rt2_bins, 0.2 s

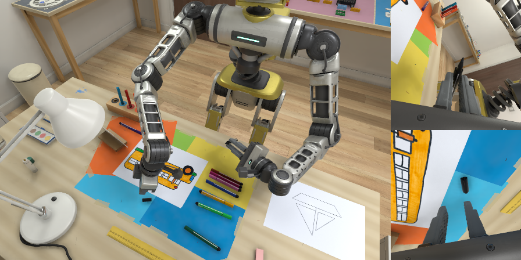R 585 -157 62, 16 -31 -94, 84 54 -3, 28. L 339 58 130, -46 -87 -16, -59 17 79, 11. Base. Camera 840 168 777, -59 -29 -75, -44 90 -1

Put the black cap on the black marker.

0 137 137 126 136 128 122 191 121 132 128 121 149 133 255 128 128 128
